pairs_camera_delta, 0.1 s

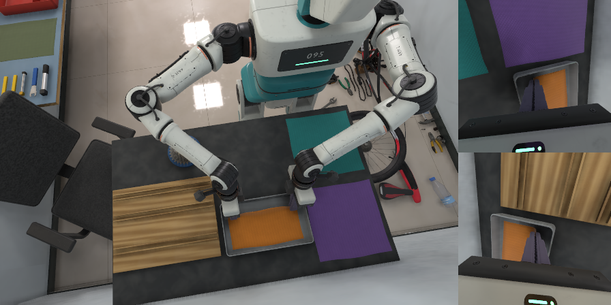R 14 221 889, 10 61 79, -13 -77 62, 2. L 226 190 895, 3 62 78, 12 78 -62, 2. Base. Camera 939, -3 -32 -95

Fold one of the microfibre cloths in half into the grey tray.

R: position x=+0 y=+0 z=+0 grip=+16 | L: position x=+0 y=+0 z=+0 grip=+16 | base forward=+0 left=+0 turn_left=+0.0
